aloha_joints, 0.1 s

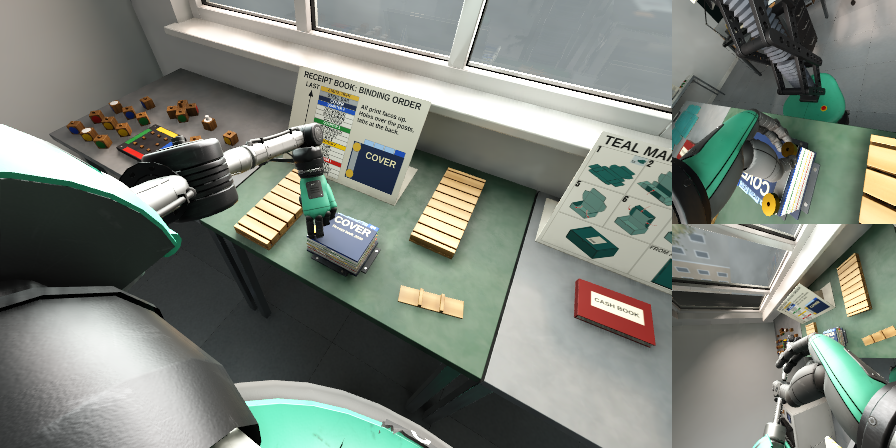R joints 59 74 -51 111 -27 49 -117, 426 -123 1337, -29 92 26, 70 38 -60, 19, tips 15 30 124, 24 64 125, 6 64 125, -10 40 66, -22 39 59. L joints 52 33 -58 34 89 -97 -141, 444 345 839, 0 1 -100, 69 73 1, 15, tips 18 -32 124, 23 -65 126, 6 -59 124, -10 -43 56, -22 -42 51. Torso joints 390. Base. Head 32 50. Camera 73 41 1443, 53 34 -78, 53 -85 -1
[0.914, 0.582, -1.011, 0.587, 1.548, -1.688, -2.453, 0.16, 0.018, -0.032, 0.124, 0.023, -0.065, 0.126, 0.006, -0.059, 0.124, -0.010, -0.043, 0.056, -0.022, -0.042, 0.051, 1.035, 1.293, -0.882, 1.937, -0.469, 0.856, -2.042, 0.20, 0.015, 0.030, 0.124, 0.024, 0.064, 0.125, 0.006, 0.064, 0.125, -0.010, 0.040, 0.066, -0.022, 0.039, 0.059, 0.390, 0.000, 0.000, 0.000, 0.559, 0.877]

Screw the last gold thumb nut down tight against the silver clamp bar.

[0.935, 0.567, -1.045, 0.584, 1.504, -1.731, -2.545, 0.01, 0.015, -0.062, 0.111, 0.022, -0.047, 0.120, 0.006, -0.049, 0.119, -0.010, -0.043, 0.056, -0.022, -0.042, 0.051, 1.033, 1.299, -0.880, 1.946, -0.467, 0.852, -2.043, 0.20, 0.015, 0.030, 0.124, 0.024, 0.064, 0.125, 0.006, 0.064, 0.125, -0.010, 0.040, 0.066, -0.021, 0.039, 0.059, 0.390, 0.000, 0.000, 0.001, 0.559, 0.877]
